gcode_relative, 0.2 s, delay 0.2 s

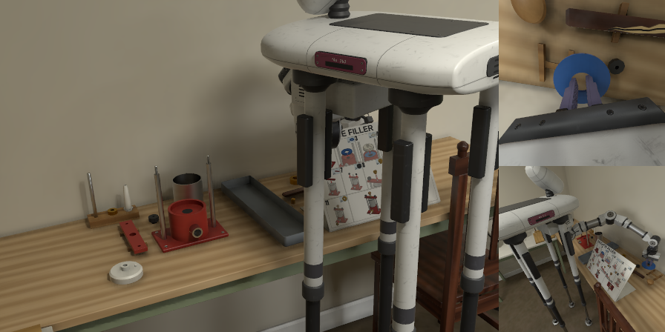R 570 -546 75, 0 -1 -100, -11 99 -1, 16. Base. Camera -789 1124 894, 70 -60 -38, -66 -75 -5

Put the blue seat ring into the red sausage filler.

G91 G1 X10.9 Y50.5 Z18.1 A0.0 B0.0 C3.5 S18.8
